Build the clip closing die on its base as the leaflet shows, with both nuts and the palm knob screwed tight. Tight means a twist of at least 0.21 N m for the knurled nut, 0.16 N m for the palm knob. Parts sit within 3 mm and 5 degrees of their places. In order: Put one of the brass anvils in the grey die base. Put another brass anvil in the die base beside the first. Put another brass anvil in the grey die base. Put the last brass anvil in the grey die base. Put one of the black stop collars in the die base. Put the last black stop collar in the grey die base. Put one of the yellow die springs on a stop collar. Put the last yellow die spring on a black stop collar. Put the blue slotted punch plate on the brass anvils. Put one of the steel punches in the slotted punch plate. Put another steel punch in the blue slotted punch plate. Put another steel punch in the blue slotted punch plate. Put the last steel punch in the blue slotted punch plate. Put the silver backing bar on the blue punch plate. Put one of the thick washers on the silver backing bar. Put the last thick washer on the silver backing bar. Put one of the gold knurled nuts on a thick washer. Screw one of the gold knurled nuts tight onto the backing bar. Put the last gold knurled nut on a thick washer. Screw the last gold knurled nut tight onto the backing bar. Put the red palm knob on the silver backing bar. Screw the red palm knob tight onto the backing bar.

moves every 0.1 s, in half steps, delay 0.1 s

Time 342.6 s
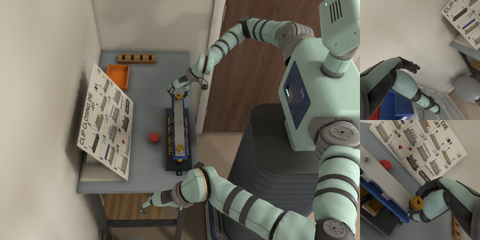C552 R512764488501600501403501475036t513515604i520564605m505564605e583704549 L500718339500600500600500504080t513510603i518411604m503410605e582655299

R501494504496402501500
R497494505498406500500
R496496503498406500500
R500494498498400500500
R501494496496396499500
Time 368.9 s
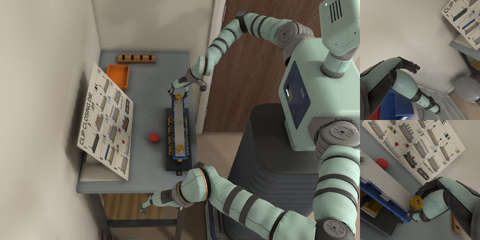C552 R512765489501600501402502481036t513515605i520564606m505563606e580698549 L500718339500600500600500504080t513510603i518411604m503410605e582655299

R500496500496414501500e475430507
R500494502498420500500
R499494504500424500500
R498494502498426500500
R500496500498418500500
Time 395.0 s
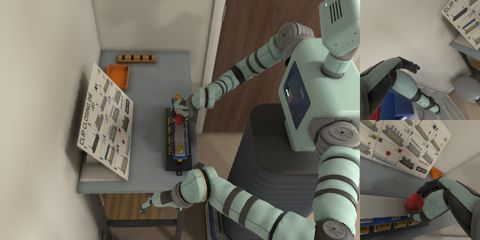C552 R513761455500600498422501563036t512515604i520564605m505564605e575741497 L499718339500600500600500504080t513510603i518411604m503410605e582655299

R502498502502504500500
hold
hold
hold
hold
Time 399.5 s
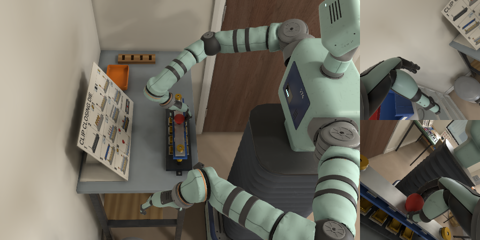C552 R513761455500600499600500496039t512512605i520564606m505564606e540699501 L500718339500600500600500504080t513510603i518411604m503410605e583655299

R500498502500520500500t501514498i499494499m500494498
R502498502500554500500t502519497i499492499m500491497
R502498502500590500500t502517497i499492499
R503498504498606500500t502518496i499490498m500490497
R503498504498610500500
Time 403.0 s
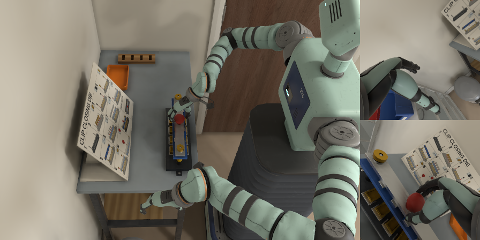C552 R513762455500600501413501451049t513509604i521570605m505570605e565711533 L500718339500600500600500504080t513510603i518411604m503410605e582655299

R500496502498388498500
R496494503498392498500
R496494503498396498500
R498494500496394499500
R502494498496390499500
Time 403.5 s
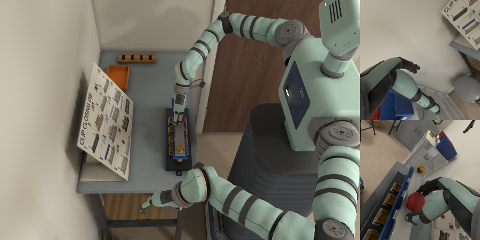C552 R513762456500600501496501400049t513509604i521570605m505570605e557698532 L499718339500600500600500504080t513510603i518411604m503410605e582655299

R504494497498388498500
R502494498500388500500
R502496498500388500500
R502496498500388500500i499500500
R502496500502388500500
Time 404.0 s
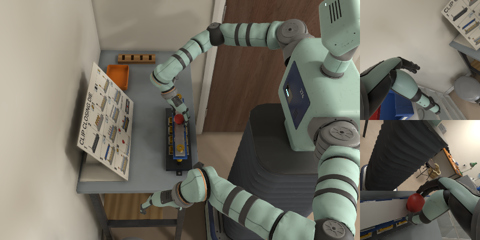C552 R513761456499600499585500447049t513509604i520570605m505570605e544700512 L499718339500600500600500504080t513510603i518411604m503410605e583655299

R504496499502394500500
R504496499502432500500
R502496500502474502500
hold
R503498504500498500500
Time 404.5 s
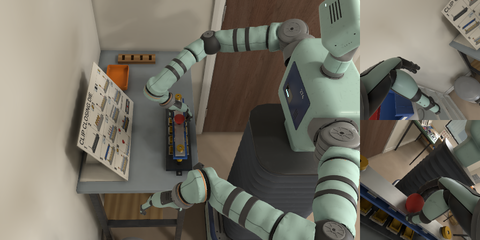C552 R513761455500600500600500496049t513508604i520570605m505570605e540698501 L500718339500600500600500504080t513510603i518411604m503410605e583655299

hold
Rt500503500i500498500m500498500
R502496500t500505500i500495500m500495500
R502496500500502500500t500505500
Rt500505500i500495500m501495500
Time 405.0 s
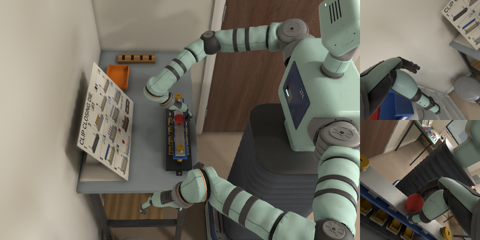C552 R512761455500600500600500496041t513512604i520566605m505566605e540698501 L500718339500600500600500504080t513510603i518411604m503410605e583655299

Rt500504500i500495500m501495500
Rt500499500i501500500m500499500
R502498502500502500500t500506499i500498500m500497499
R502498502500506500500t501513498i499495499m500494498
R500498502500516500500t501519496i499491498m500492497
R503496504500552500500
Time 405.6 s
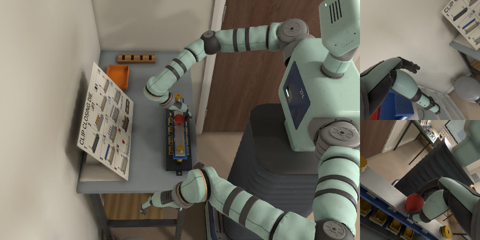C552 R513761455500600500600500492037t513514604i520564605m506564605e540698502 L499718339500600500600500504080t513510603i518411604m503410605e583655299

R503496504500588500500i499490499m499490498
R503498504498604500500t503518497i499491499e534508579
R503498504498608500500
R502498502498610500500
R502498502498610500500
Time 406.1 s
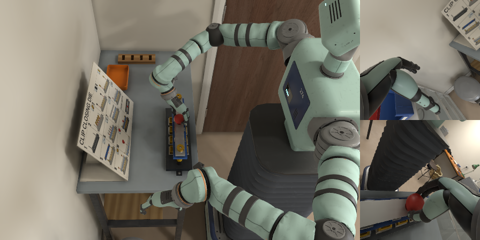C552 R513761455500600500559500419036t513515604i520564605m505563605e550700522 L500718339500600500600500504080t513510603i518411604m503410605e583655299

R503498504498610500500
R503498504500610500500
R503500504500606500500
R504500501498600500500e532510528
R506500501498600500500e537550513
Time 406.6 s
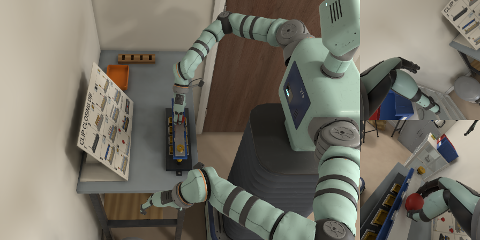C552 R512761455500600501462501408036t513515605i520564605m505563605e560698536 L500718339500600500600500504080t513510603i518411604m503410605e582655299

R504500501498606500500
R502498502498610502500
R502498502500612502500
R502498500500612502500
R502498500500610502500
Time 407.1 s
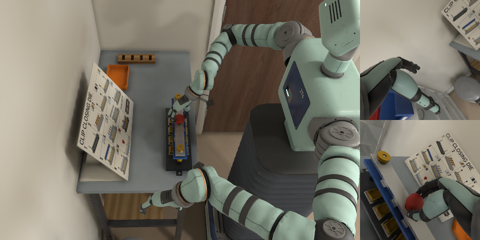C552 R513761455501600499401501483036t514515605i520564605m505564605e565718527 L500718339500600500600500504080t513510603i518411604m503410605e582655299

R502498500502610502500
R502498500502608502500e528600364
R502498500502576502500
R502498502504532499500
hold
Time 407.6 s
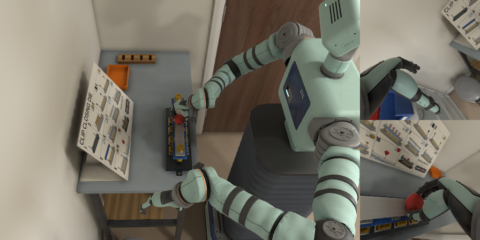C552 R513761455500600499423501563036t513515605i520563605m505563605e570737502 L500718339500600500600500504080t513510603i518411604m503410605e582655299

hold
R502498502t501517497m500492498
Rt500508499i499496499m500497499
R502498502500496500500t500499500i500501500m500501500
R502498502500486500500t500499500i500501500
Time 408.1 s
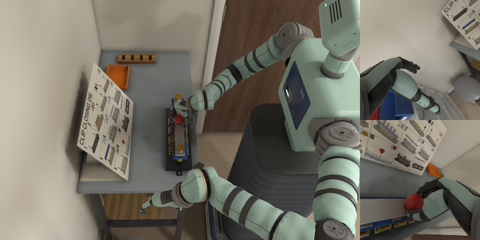C552 R513761455500600500423500564037t513514605i520564605m505564606e570737502 L500718339500600500600500504080t513510603i518411604m503410605e582655299

R502498502498450502500t500498500i500501500m500501500
R502498502498412500500t500498500i500502500m500502500
R503498504500392498500t500496500i500504500m500503500
R503496504498388500500t500495500i500505500m500505500
R502494502498388500500t499497500i500503500m501504500
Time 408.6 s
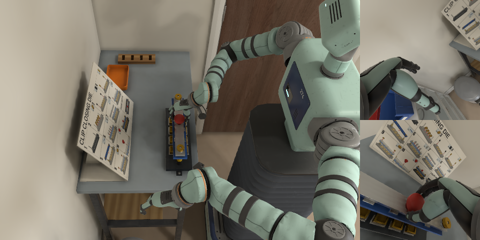C552 R513762455500600501400500502045t513510605i520568605m504567606e565718527 L499718339500600500600500504080t513510603i518411604m503410605e582655299

R502494500498388498500
R502496500498390498500
R500496502498390498500
R499494504498392500500
R496494503496396501500
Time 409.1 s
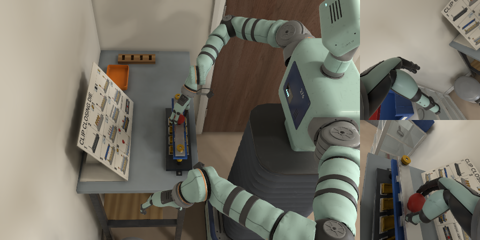C552 R513762456500600502449502414050t513508605i520570605m505570606e560698536 L500718339500600500600500504080t513510603i518411604m503410605e582655299

R498494500496394499500
R500494498498392498500
R501494496498390498500
R504494497500388498500
R504496497500388500500
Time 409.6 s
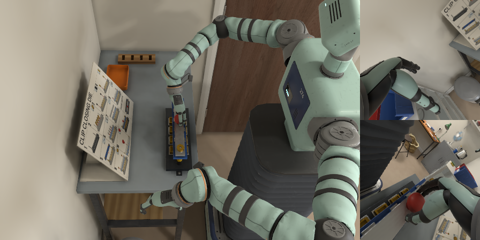C552 R512761456500600500546500411050t513508605i520570605m505570606e549700522 L500718339500600500600500504080t513510603i518411604m503410605e583655299

R504496497500390500500
R502496498502390500500
R502496500502394502500
R504496499502430500500
R502496502502474500500
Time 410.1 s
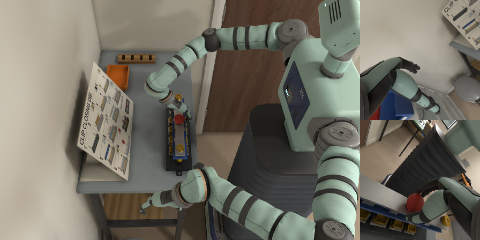C552 R512761455500600499599500489050t513508605i520570605m505570606e540698502 L499718339500600500600500504080t513510603i518411604m503410605e583655299

hold
R503498504
Rt500501500i500498500m500497500
Rt500504500i500495500m500495500
Rm500494500
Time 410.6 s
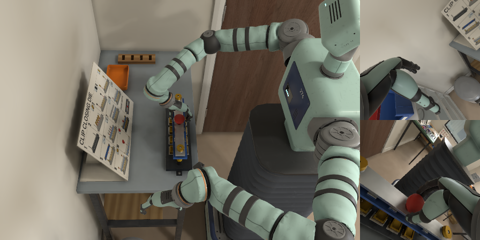C552 R513761456500600500600500494048t513508605i520569605m505569606e540698501 L500718339500600500600500504080t513510603i518411604m503410605e583655299

Rt500504500i500495500m500494500
Rt500504500i500495500m500494500
Rt500504500i500497500m500499500
R502498502500502500500t500502500i500499500m500498499
R502498502500508500500t501509498i499496499m500494498
